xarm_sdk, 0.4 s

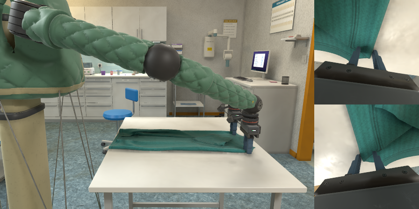R 971 -169 815, 0 1 -100, 4 100 1, 35. L 985 81 816, 0 -1 -100, 4 100 -1, 35. Base. Camera 561 -1174 1228, 0 98 -20, 100 0 0
right.set_servo_cartesian([970.6, -169.4, 815.3, 179.7, -0.1, 177.5])
right.set_gripper_position(273)
left.set_servo_cartesian([984.7, 81.4, 815.6, -179.5, 0.2, 177.7])
left.set_gripper_position(274)
base.move(0.0, 0.0, 0.0)

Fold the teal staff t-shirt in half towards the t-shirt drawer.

right.set_servo_cartesian([970.3, -168.9, 812.3, 180.1, -0.1, 177.5])
right.set_gripper_position(250)
left.set_servo_cartesian([984.1, 80.2, 812.4, -179.9, 0.1, 177.7])
left.set_gripper_position(243)
base.move(0.0, 0.1, 0.0)
